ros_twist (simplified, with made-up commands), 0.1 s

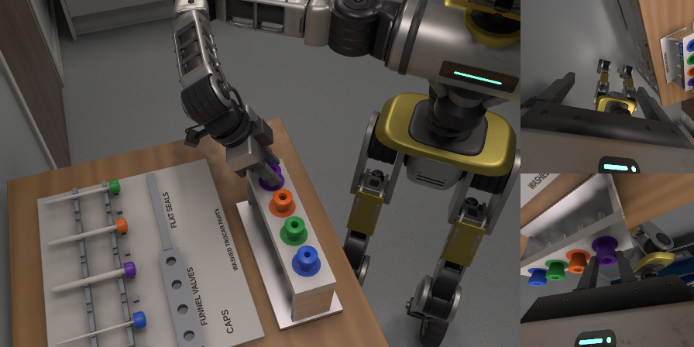R 284 -284 157, -21 46 -86, -91 -42 0, 33. L 307 149 382, 0 0 -100, 0 -100 0, 110. Base. Camera 848 -81 910, -57 -23 -79, -37 93 0

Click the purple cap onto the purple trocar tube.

right_twist: {linear: {x: 0.000, y: 0.000, z: 0.000}, angular: {x: 0.00, y: 0.00, z: 0.00}}
right_gripper: {position: 0.044}
left_twist: {linear: {x: 0.000, y: 0.000, z: 0.000}, angular: {x: 0.00, y: 0.00, z: 0.00}}
left_gripper: {position: 0.110}
cmd_vel: {linear: {x: 0.000, y: 0.000}, angular: {z: 0.00}}
